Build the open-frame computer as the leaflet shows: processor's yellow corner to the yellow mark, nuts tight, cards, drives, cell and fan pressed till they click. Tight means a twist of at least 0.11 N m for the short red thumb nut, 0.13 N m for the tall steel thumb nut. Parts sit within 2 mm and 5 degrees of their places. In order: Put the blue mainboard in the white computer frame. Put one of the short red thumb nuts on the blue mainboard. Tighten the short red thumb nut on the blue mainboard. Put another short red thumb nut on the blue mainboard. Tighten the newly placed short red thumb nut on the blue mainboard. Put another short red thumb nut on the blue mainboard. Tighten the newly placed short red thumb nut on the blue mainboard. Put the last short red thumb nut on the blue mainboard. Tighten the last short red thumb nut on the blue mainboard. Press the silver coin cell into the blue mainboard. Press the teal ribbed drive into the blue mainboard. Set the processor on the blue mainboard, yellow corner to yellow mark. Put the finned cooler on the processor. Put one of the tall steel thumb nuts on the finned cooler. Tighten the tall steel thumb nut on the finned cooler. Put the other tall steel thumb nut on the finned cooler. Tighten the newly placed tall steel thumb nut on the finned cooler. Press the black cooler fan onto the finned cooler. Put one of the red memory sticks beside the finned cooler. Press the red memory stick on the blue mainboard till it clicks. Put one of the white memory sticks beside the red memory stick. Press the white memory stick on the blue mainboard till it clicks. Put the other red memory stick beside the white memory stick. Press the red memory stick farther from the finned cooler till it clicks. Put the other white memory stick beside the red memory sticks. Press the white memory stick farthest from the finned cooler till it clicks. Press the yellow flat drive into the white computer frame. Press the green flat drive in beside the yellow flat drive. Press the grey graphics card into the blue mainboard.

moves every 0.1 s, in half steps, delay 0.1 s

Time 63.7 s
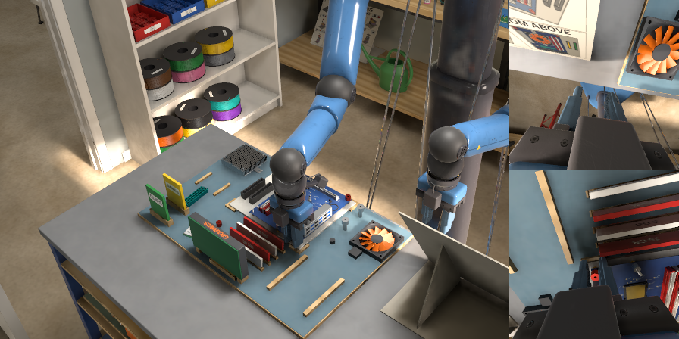C539 R499765504500600500429500571017e531709578 L581756501500600500429499570038e642713551

R530500513
R530498523
R514498520
R490498506
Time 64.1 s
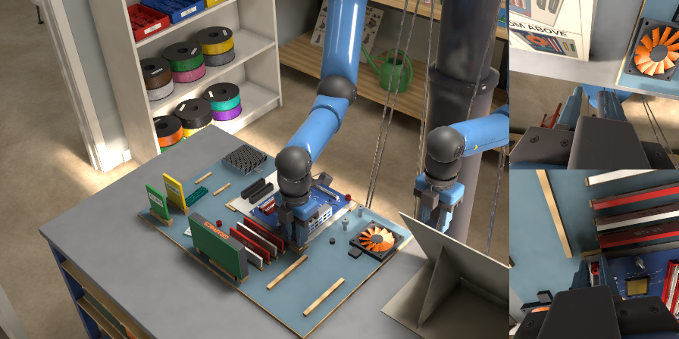C539 R503766507500600500429500571017e533710580 L581756502500600500429500570038e642713551

R472500490
R472500479
R488500481
R510500494
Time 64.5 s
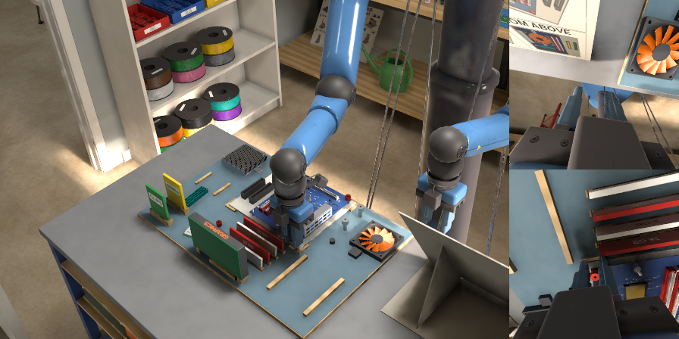C539 R499765504500600500429500571017e531709578 L581756502500600500429500570038e642713551

R530500513
R528498523
R514498520
R490498506
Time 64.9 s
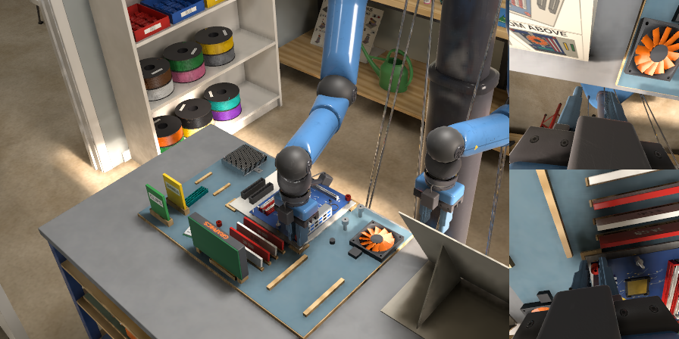C539 R503766507500600500429500571017e533710580 L581756502500600500429500570038e642713551

R472500490
R472500479
R488500481
R512500494
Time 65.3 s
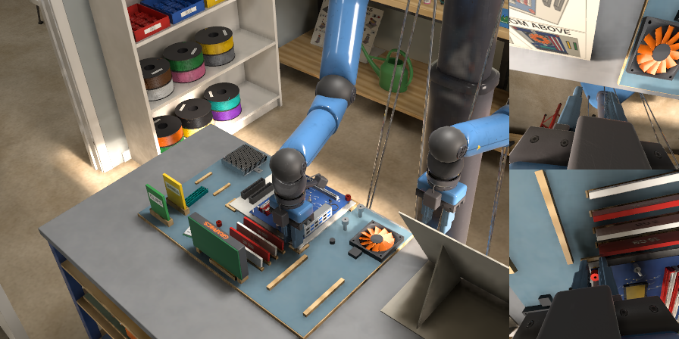C539 R499766504500600500429500571017e531709578 L581756502500600500429499570038e642713551

R530498513
R528498523
R514498520
R490498506
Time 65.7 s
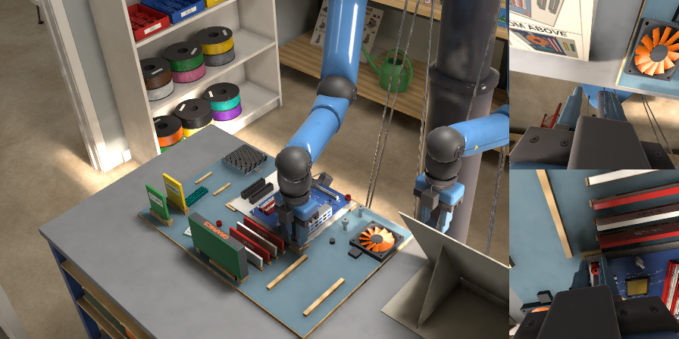C539 R502766506500600500429500571018e533710580 L580756502500600500429500570038e642713551

R472500490
R472500479
R488500481
R512500494
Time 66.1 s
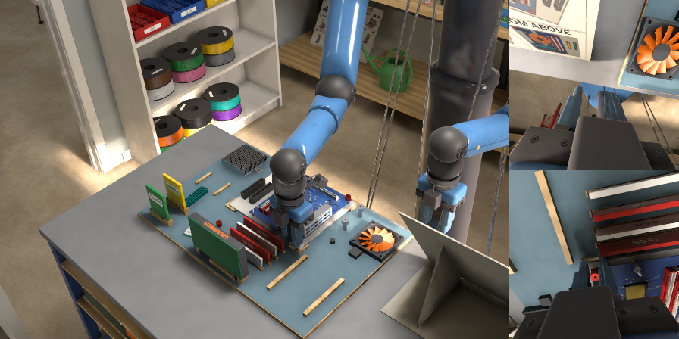C539 R499766504500600500429500571017e531709578 L581756502500600500429500570038e642713551

R532498513
R528498523
R514498520
R492498506
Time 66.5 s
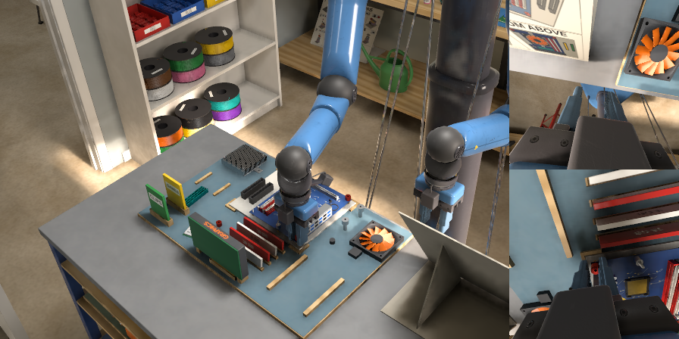C539 R502766506500600500429500571018e533710580 L580756502500600500429500570038e642713551

R475500494
R474500486
R489500485
R498500491
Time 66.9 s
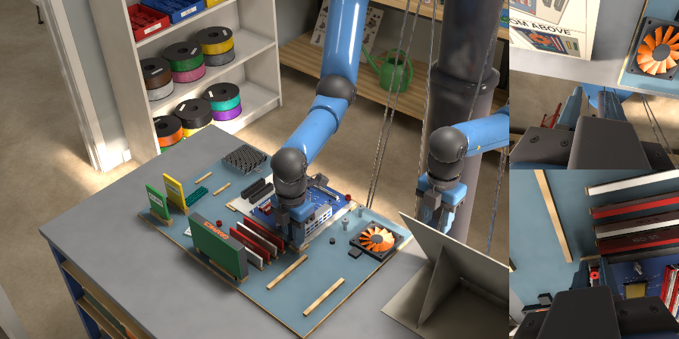C539 R500766505500600500429500571018e532709579 L581756501500600500429499570038e642713551

hold
hold
R502498498
hold
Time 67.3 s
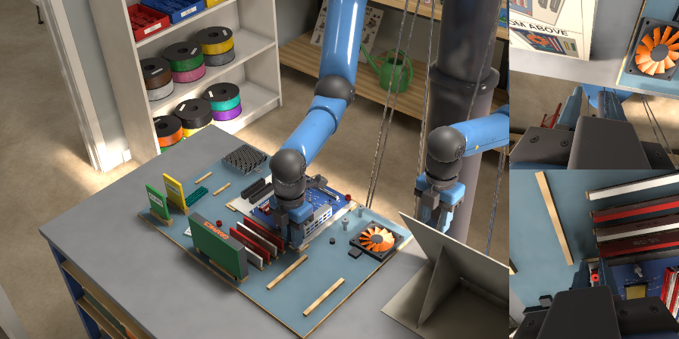C539 R499766504500600500430500571017e531709578 L581756502500600500429500570038e642713551

hold
R502500500
R511500505
R524500512
